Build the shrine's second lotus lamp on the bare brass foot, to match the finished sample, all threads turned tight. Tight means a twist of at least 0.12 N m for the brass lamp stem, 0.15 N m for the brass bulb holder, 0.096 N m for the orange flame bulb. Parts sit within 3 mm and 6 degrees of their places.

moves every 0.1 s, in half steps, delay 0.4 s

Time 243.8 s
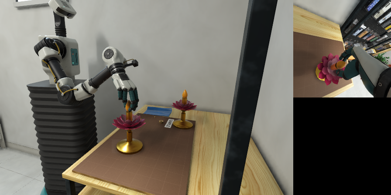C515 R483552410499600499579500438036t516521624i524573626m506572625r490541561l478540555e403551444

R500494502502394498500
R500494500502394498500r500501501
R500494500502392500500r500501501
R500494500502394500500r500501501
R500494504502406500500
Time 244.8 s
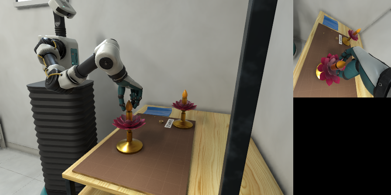C515 R483552410500600501558499581036t515521624i524573626m506572625r490540566l478539559e409528430

Rt500502500i499497500m500498500
Rt500512500i499488500m500488500
Rt500505500i499497500m500498500
Rt499501500i500497500m500499500
Rt500502499i500497499m500498499
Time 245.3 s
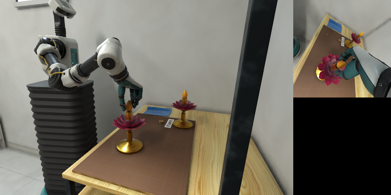C515 R483552410500600500558500581035t515521624i524572626m506572625r490540566l478539559e409528430

R498496502t500507498i500494499m500495499r500500499l501500499
Rt501511497i499493498m500493498r500500497l501500497
Rt500508498m500496499
R496496502500502500500i499495499r500500497
R496496500500528500500r500500497l500500498
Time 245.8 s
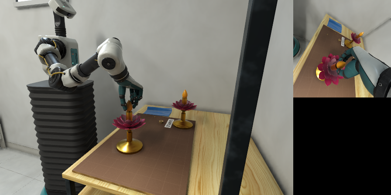C515 R483552410500600500558500581023t515527624i524565626m506566625r490540565l479539559e409528430

R496496500500566500500l500500498
R496496502500596500500m500496499r500500497l500500498
R496496504500608498500t501508498i499494498r500500497l500501498
R498496504500610498500t501509498i499493498m500495498l500501498
R498496504500610498500t502511498m500494498r500501498l500501498
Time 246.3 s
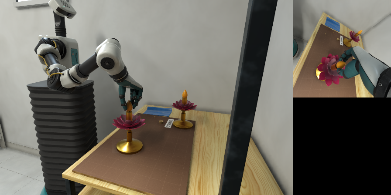C515 R483552410499600500572501569023t515528624i524565626m506565625r490540561l479540555e403531428

R498496504500612500500l500501498
R498496504498610500500
R498496504498612500500r499501499
R498496504498612500500
R498496504500612502500
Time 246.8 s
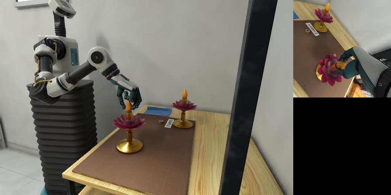C515 R483552410500600501599500486022t515528624i524565625m507565625r490541558l478541552e391543428

R498496504500610502500r500501499
R498496504500612502500
R498496504498612502500
R498496504498586502500
R498496504498544502500
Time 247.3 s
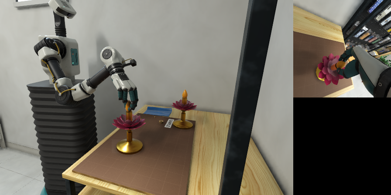C515 R483552410501600501548501412022t515528624i524565625m507565625r490542557l478541551e409551451

hold
hold
Rt502510497r500501500
R498496504500494502500t501505499i500497499m500497499
R498496504500484500500t499500500i500501500m500501500r500499500
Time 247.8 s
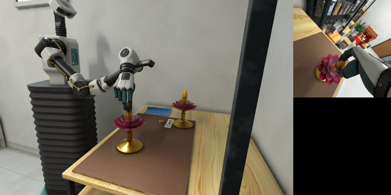C515 R483552410501600500492500400022t515528624i524565625m507565625r490542556l478541551e420545460

R498496502500450500500t500497500i500502500m500503500r500499500
R498496502500418500500t499495500i500504500m500504500
R496496500500398500500t500493500i500506500m500506500r500499502l500499501
R496496500500394500500t500495500r500499504l501497503
R498496502500392498500t500498500l501498505
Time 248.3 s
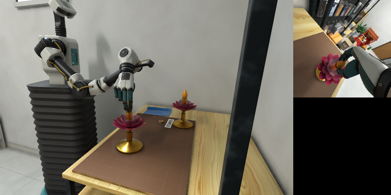C515 R483552410500600500506500400025t515527624i524567626m507567625r490542556l478541551e418547459

R498496502500390498500r500499506
R498494504502392500500
R498494502502390500500i500499500r500500504l500500502
R500494502502390500500r500500502l500500502
R498496502502392498500r500500502
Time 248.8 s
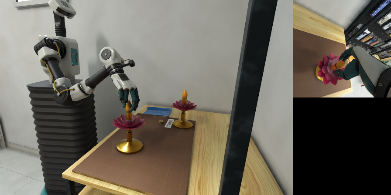C515 R483552410500600499586500449037t515521624i524573626m507573625r490540562l479539556e399550440

R500494502502392498500l500500502
R500494500502394498500
R500494500502394498500
R500496502502400500500
R500496504502430500500
